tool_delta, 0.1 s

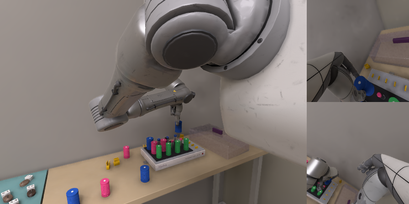R 247 -64 778, 0 100 0, -43 0 90, 104, tips 9 -10 133, 25 112 135, 7 113 135, -11 113 131. L 123 295 863, 0 100 -1, -17 -1 -98, 19, tips 14 -25 134, 17 -72 135, 7 -48 68, -11 -46 61. Base. Camera 466, -1 21 98, 100 2 0

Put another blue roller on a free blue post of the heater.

R500500500 L486478515501500500485t500488497i501511497m500500500r500500500 B500500500
